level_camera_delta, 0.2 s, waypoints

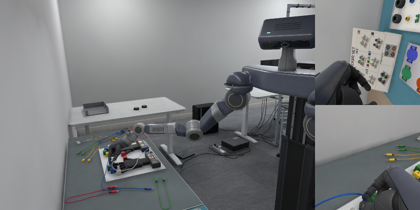R -280 609 1150, -28 84 -46, -86 0 52, 0, tips 15 39 125, 16 55 126, 7 44 68, -9 40 61, -21 40 55. L 359 375 352, 1 77 -64, 100 0 2, 12, tips 15 -28 124, 15 -66 126, 7 -43 74, -10 -40 66, -21 -39 60. Base. Camera 1451, -1 25 97, 100 4 0

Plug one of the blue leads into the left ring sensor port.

R502520500500499497500t502522492i504478491m500501495r499501497l500501497 L500500500500500500501t499500500i500500500m500500499r500500499l500500500 B500500500
